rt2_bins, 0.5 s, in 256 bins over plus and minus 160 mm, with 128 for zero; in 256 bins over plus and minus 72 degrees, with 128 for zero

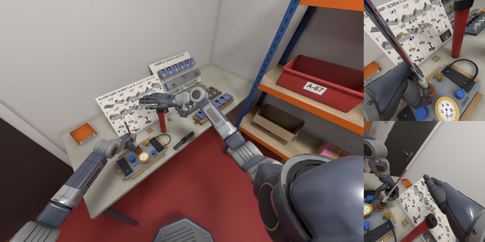R 616 -62 1022, 25 40 -88, 47 75 47, 28, tips 58 103 74, 27 143 98, 4 150 106, -18 140 103, -41 117 90. L 585 94 837, 1 -34 -94, -100 -3 0, 16, tips 17 -25 107, 17 -69 108, 6 -43 74, -10 -40 67, -22 -39 59. Base. Camera 110 -25 1499, 64 -21 -74, -31 -95 0

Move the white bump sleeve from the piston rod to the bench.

0 128 128 128 128 128 128 183 126 129 129 128 126 129 128 128 128 128 130 125 128 131 126 128 128 128 128 128 128 239 129 124 128 129 137 128 128 128 128 128 128 128 128 128 128 128 128 128
